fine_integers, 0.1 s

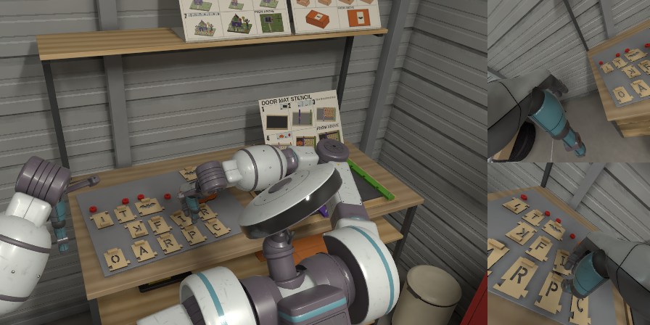R 644 47 82, 0 -2 -100, 100 4 0, 23, tips 21 36 153, 30 80 155, 6 80 154. L 455 476 303, 0 1 -100, -97 -26 0, 119, tips 21 14 152, 30 -130 154, 6 -130 154. Base. Camera -449 439 1021, 75 -40 -53, -44 -90 6
64405,4723,8234,21706,22593,-201,2326,2082,3602,15280,2993,7972,15453,580,7964,15447,45519,47590,30290,-24858,19095,129,11900,2138,1352,15194,2994,-12958,15361,579,-13009,15449,0,0,0

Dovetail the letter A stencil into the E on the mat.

64345,10250,8334,21656,22627,-140,2333,2099,3596,15277,2990,7957,15401,582,7971,15444,45500,47597,30326,-24863,19104,82,11900,2137,1351,15194,2994,-12958,15361,579,-13009,15449,6,13,2
